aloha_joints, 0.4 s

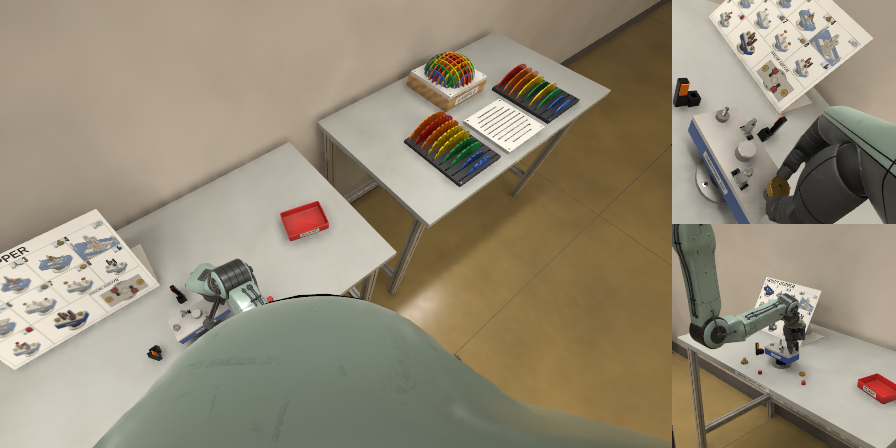R joints -29 -3 100 17 -65 -29, 452 286 108, 0 0 -100, 57 82 0, 9, tips 19 36 148, 21 76 150, 9 52 83, -13 49 73. Torso joints 842. Base. Camera 98 -10 988, 53 -8 -85, -15 -99 0
[-0.500, -0.045, 1.751, 0.302, -1.131, -0.513, 0.07, 0.019, 0.036, 0.148, 0.021, 0.076, 0.150, 0.009, 0.052, 0.083, -0.013, 0.049, 0.073, 0.842, 0.000, 0.000, 0.000]

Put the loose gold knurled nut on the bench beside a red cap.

[-0.501, -0.044, 1.776, 0.299, -1.154, -0.504, 0.00, 0.020, 0.051, 0.145, 0.023, 0.063, 0.146, 0.009, 0.052, 0.076, -0.013, 0.050, 0.069, 0.842, 0.000, 0.000, -0.001]
